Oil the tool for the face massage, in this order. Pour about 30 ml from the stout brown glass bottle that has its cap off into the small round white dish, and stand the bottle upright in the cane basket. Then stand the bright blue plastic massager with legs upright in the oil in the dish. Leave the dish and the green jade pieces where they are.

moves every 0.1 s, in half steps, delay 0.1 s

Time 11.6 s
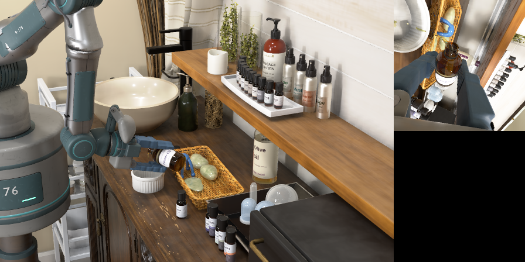C524 R484687643584528546524404514044e433574610

R496496501497500497500
R497498503497500497500
R497498503497500497500
R496496501499500496500
R496496501499500496500
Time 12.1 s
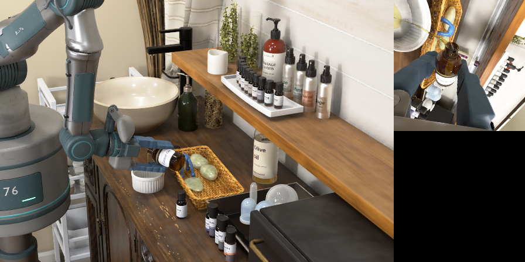C524 R484687644585527545522404516044e434575610

R496496501497500497500
R497496503497500497500
R497496503497500497500
hold
R498496500497500497500
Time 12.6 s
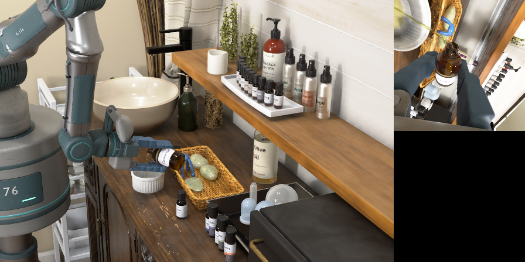C524 R483686644586526545519404518044e434576609

R496496501
R497496503497500497500
R497496503497500497500
R497498503499500496500
R496498501499500496500
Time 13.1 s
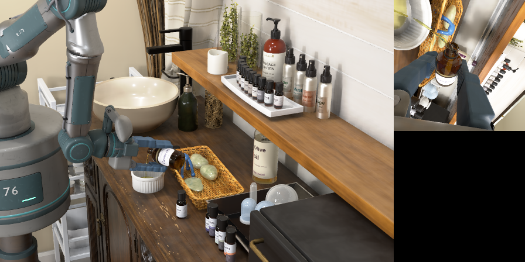C524 R483686644586524544517404520044e435577609

R496496501497500497500
R496494501497500497500
R497496503497500497500
hold
hold
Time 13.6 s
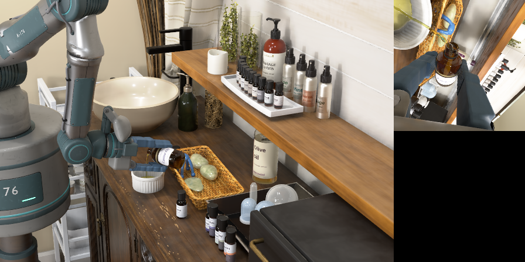C524 R483686644587523544514403522044e435578608

R498496500
hold
hold
hold
hold
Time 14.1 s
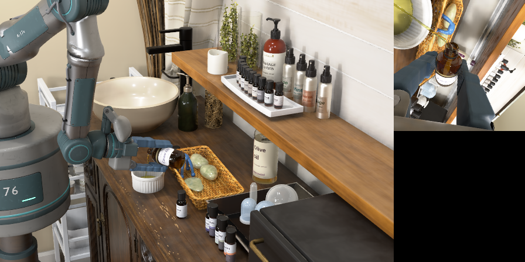C524 R483686644587523544514403522044e435578608

hold
hold
hold
hold
hold
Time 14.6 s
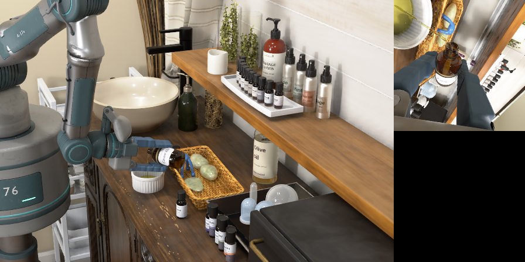C524 R483686644587523544514403522044e436578608

hold
R496498501502500502500
R500498500506500509500
R502500498512500518500
R503500497515500523500
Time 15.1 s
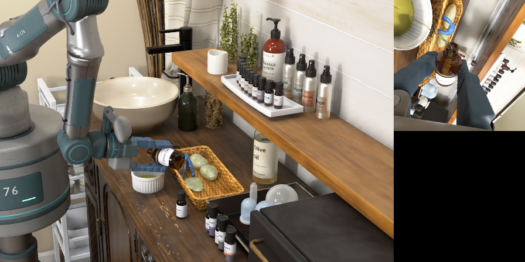C524 R483686644587524544516403520044e435577608

R502500498518500525500
R502500498518500525500
R500500498515500523500
R500500498510500516500
R498498500
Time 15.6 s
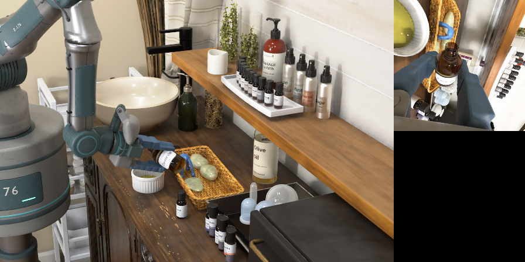C524 R484687643580535549537407506044e431570612

hold
hold
hold
hold
hold
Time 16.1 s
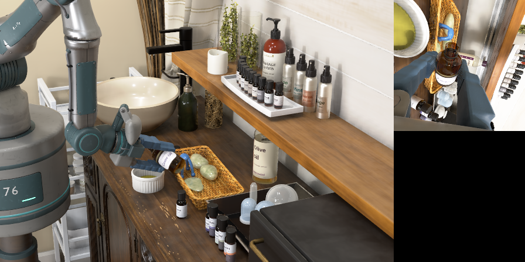C524 R485687643579536549540408504044e430569612

hold
hold
hold
hold
R498494500505500505500
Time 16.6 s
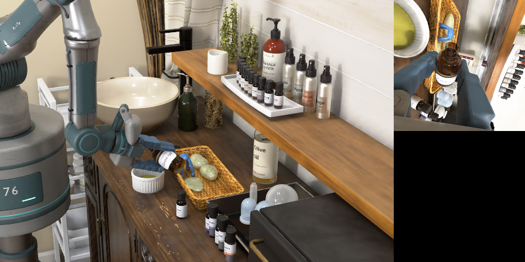C524 R485687643579536549540408504044e430569612

R498490500511502512500
R502486498517504519500
R505486497522508524500
R509488494526512523500
R513490493527516521500
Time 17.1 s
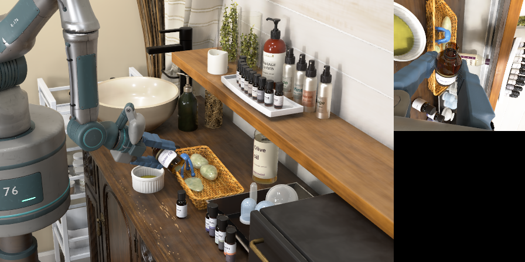C524 R485686642576540551551414493044e428566615

R514492491528520516500
R518492490528522514500
R520494489525524513500
R520496489525526511500
R520498487525528509500
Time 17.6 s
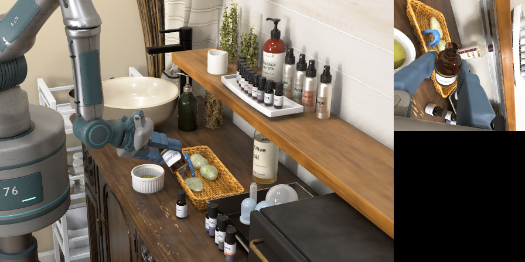C524 R490684640578540548559428464044e428565616

R522500487525528509500
R522500487525528509500
R522500487525530509500
R522500487524530507500
R522500487524530507500
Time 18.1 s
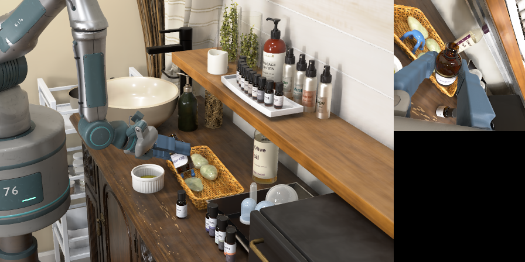C524 R496685636585538536552444435044e432567618

R523500485524528507500
R521502485525528509500
R521504485525530509500
R522504487525530509500
R522504487525528509500
